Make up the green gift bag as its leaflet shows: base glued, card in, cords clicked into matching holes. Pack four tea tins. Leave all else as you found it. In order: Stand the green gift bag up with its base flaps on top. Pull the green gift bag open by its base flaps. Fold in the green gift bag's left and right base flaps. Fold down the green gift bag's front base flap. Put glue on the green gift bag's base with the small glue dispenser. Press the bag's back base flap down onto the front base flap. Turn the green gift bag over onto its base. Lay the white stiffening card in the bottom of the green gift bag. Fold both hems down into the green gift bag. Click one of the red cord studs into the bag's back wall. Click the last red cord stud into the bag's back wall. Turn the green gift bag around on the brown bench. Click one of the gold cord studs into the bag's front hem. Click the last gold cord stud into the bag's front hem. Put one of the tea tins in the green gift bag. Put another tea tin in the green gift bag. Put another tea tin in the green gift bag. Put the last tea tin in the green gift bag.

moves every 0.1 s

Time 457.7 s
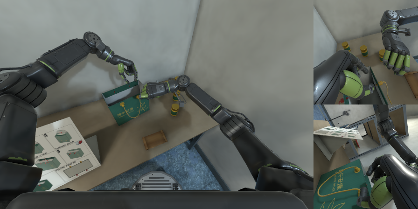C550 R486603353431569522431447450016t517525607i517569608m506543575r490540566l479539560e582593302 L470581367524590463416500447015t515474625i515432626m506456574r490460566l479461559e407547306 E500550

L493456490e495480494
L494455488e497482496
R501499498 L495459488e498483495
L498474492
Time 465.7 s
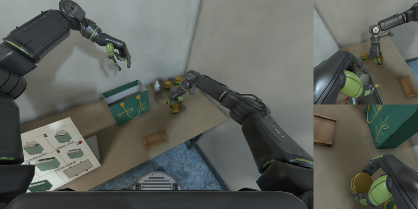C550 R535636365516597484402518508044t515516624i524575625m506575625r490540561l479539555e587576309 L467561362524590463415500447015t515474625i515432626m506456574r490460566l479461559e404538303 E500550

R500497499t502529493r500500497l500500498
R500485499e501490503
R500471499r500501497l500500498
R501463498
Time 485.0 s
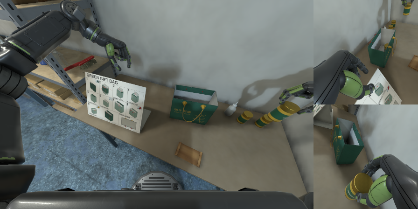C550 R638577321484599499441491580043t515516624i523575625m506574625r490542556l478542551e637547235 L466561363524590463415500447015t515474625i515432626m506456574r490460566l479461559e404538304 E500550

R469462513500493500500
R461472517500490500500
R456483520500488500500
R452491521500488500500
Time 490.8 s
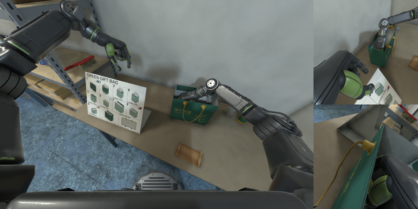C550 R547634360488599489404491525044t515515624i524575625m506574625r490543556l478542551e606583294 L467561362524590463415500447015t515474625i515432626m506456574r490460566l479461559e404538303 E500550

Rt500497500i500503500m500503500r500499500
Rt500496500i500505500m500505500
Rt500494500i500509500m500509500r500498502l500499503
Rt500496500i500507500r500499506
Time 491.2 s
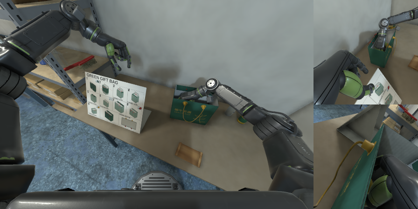C550 R547634360488599489404491525054t515510624i524580625m506579626r490541557l478541552e606583294 L467561362524590463415500447015t515474625i515432626m506456574r490460566l479461559e404538303 E500550

Rt500499500i500504500m500504500r500499506l501497504
Rl501499505
Ri500499500r500500502
Rt500501500r500500502
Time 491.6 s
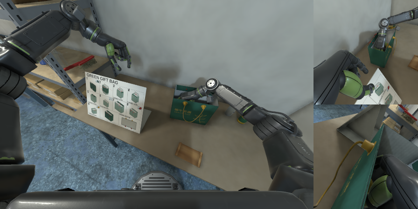C550 R547634360488599489404491525059t515509624i524584625m506583625r490540563l479539558e606583294 L467561362524590463415500447015t515474625i515432626m506456574r490460566l479461559e404538303 E500550

Rr500500502l500500502
Rr500500502
R499498499t500496500i500505500m500505500r500500502
R500489499t500492500i500508500m500508500
R501477498i500508500
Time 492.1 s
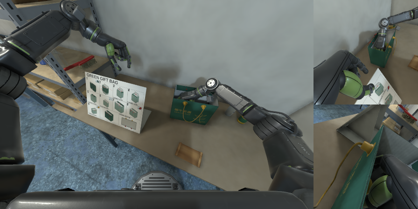C550 R547632360488599489404491525066t515506624i524587626m506587626r490540566l479539560e606582294 L467561362524590463415500447015t515474625i515432626m506456574r490460566l479461559e404538303 E500550

R508464496
R515456494
R514452495
R510449498
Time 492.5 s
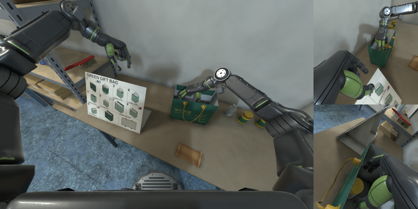C550 R552614359488599489404491525075t515502624i524592625m506591625r490540566l479539560e611575292 L467561362524590463415500447015t515474625i515432626m506456574r490460566l479461559e404538303 E500550

R504449500499501500500e503477506
R503448501499504499500
R511455500499508499500
R522462498498511499500
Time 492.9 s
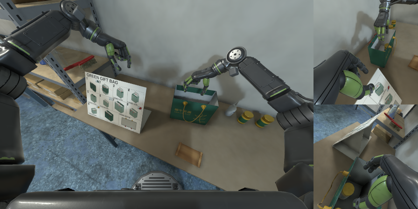C550 R555593359488599489405492531075t515502624i524592625m506591625r490540566l479539560e614566293 L467561362524590463415500447015t515474625i515432626m506456574r490460566l479461559e405538303 E500550

R528476496497514499500
R530489495497516499500
R534496495498517499500
R537497496498518499500
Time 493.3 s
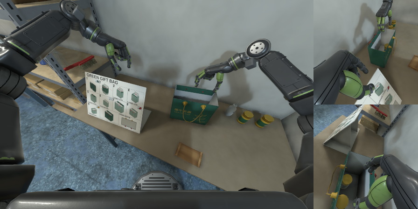C550 R569587358487598488415495553075t515502624i524592625m506591625r490540566l479539560e622562285 L467561362524590463415500447015t515474625i515432626m506456574r490460566l479461559e404538303 E500550

R541497495497518498500e516492478
R545499494497517498500e515491478
R547499494497517499500
R547499494497517499500
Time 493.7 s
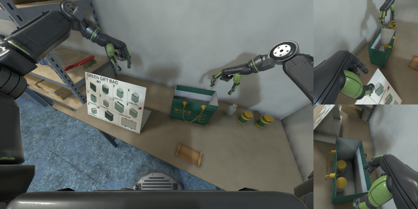C550 R588586356485598487433499574075t515502624i524592625m506591625r490540566l479539560e629559275 L467561362524590463415500447015t515474625i515432626m506456574r490460566l479461559e404538303 E500550

R547499494497518498500
R547499494497518498500
R547499495498517498500
R546499495498517498500
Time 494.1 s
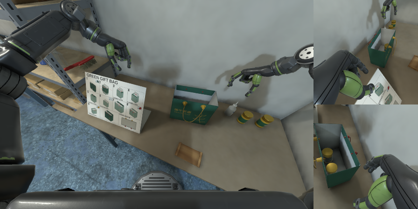C550 R610586354484598488455504589075t515502624i524592625m506591625r490540566l479539560e632557266 L467561362524590463415500447015t515474625i515432626m506456574r490460566l479461559e404538303 E500550

R546498494497517498500
R546498494497518498500
R544500494497518498500
R541503495498517498500
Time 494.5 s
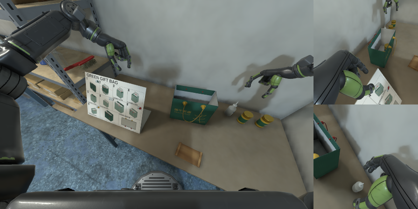C550 R630587352482598488481509598075t515502624i524592625m506591625r490540566l479539560e634555262 L467561362524590463415500447015t515474625i515432626m506456574r490460566l479461559e404538303 E500550

R535507496498517498500
R531511496497518498500
R528521496497518498500
R525531496497517498500
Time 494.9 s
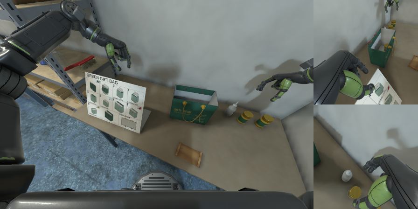C550 R645593350481597489508513599075t515502624i524592625m506591625r490540566l479539560e634556260 L466561362524590463415500447015t515474625i515432626m506456574r490460566l479461559e404538303 E500550

R517541496497516498500e501503495
R507547497498516498500
R501549498498516498500
R499547499498514498500
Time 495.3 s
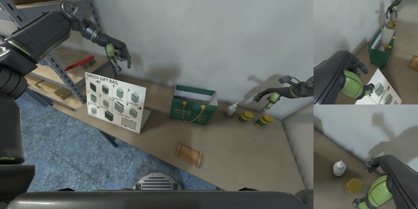C550 R650614350480597489532517593075t515502624i524592625m506591625r490540566l479539560e635558258 L466561362524590463415500447015t515474625i515432626m506456574r490460566l479461559e404538303 E500550

R498530499499509498500
hold
R499499498
hold
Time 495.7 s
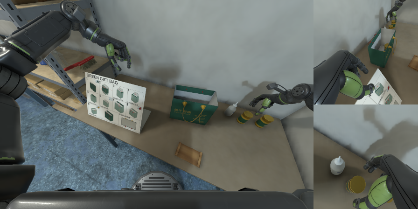C550 R650622350480598490540517590075t515502624i524592625m506591625r490540566l479539560e635560258 L466561362524590463415500447015t515474625i515432626m506456574r490460566l479461559e404538303 E500550

hold
hold
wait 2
R498498500
hold
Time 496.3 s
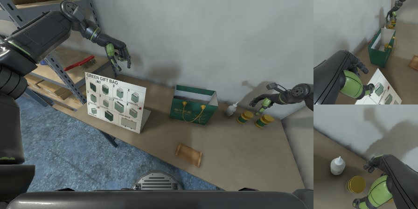C550 R650622350481598490539517590075t515502624i524592625m506591625r490540566l479539560e635560258 L466561362524590463415500447015t515474625i515432626m506456574r490460566l479461559e404538303 E500550

R498498500
hold
hold
hold
R500512498
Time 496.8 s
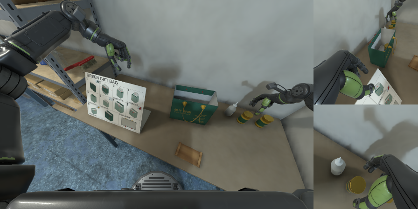C550 R650622350481598490539517590075t515502624i524592625m506591625r490540566l479539560e634560258 L466561362524590463415500447015t515474625i515432626m506456574r490460566l479461559e404538303 E500550

R501525498
R500524499
R500517499500501500500
R499514499
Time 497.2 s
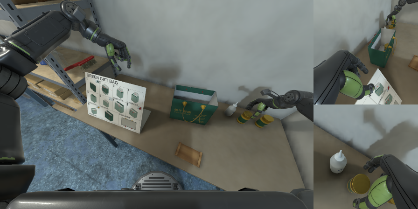C550 R650632350480597490540518590075t515502624i524592625m506591625r490540566l479539560e633563260 L466561362524590463415500447015t515474625i515432626m506456574r490460566l479461559e404538303 E500550

R499512499
R499507499
hold
hold
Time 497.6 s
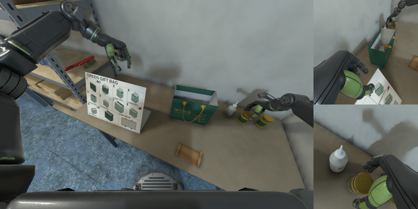C550 R650636350480597490540518590075t515502624i524592625m506591625r490540566l479539560e633565261 L466561362524590463415500447015t515474625i515432626m506456574r490460566l479461559e404538303 E500550

hold
Rt500505500i500495500m500495500
hold
Rt500505500m500495500
Rt500505500i500495500m500495500
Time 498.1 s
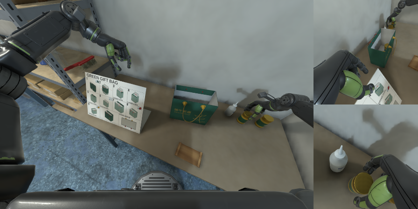C550 R650636350480598490540518590065t515507624i524587625m506586626r490540566l479539560e633565261 L466561362524590463415500447015t515474625i515432626m506456574r490460566l479461559e404538303 E500550

Rt500504500i500495500m500495500
Rt500504500i500495500m500495500
Rt500504500i500495500m500495500
Rt500504500i500495500m500495500
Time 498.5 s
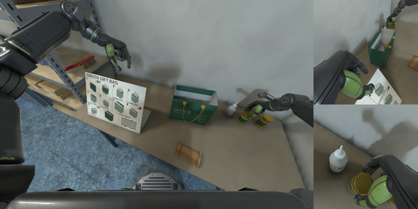C550 R650636350480598490540517590054t515512624i524581625m506580626r490540566l479539560e633565261 L466561362524590463415500447015t515474625i515432626m506456574r490460566l479461559e404538303 E500550

Rt500504500i500495500m500495500
Rt500504500i500495500m501495500
Rt500504500i500495500m501500500
Rt500499500i500495500
